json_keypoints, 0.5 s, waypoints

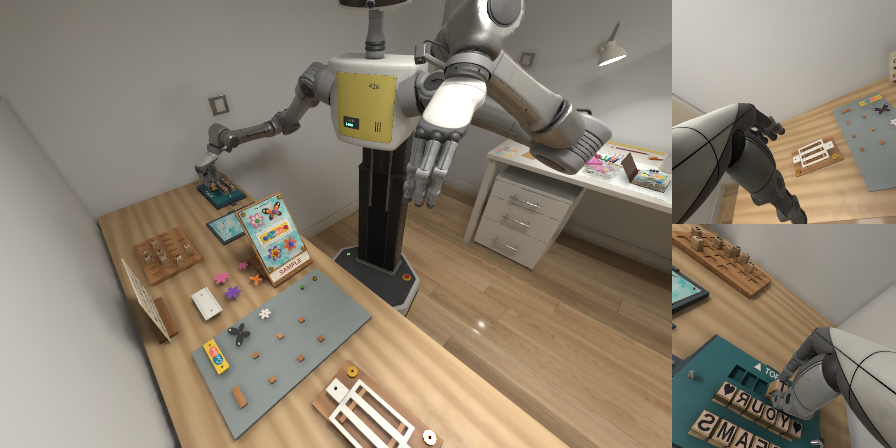R 367 -661 61, 0 0 -100, 95 -32 0, 4, tips 16 36 134, 17 64 135, 7 48 68, -11 46 60. L 593 355 474, 0 0 -100, -100 0 0, 104, tips 9 10 133, 25 -112 135, 7 -113 135, -11 -113 131. Base. Camera 1015 451 712, -65 -43 -63, -52 85 -4
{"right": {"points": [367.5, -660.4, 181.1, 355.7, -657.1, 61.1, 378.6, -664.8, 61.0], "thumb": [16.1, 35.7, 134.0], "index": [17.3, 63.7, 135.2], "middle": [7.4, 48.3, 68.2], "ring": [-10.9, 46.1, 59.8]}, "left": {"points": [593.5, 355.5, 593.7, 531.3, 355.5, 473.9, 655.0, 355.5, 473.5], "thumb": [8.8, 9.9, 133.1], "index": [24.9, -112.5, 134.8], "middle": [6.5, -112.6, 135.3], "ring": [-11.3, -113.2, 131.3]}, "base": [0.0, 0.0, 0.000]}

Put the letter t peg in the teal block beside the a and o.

{"right": {"points": [369.4, -663.3, 171.0, 359.8, -661.1, 51.0, 378.7, -667.6, 51.1], "thumb": [16.9, 47.3, 130.4], "index": [19.0, 52.3, 131.4], "middle": [7.4, 48.3, 68.1], "ring": [-10.9, 45.3, 60.6]}, "left": {"points": [593.2, 356.2, 593.9, 531.1, 356.1, 474.0, 654.8, 356.1, 473.8]}}
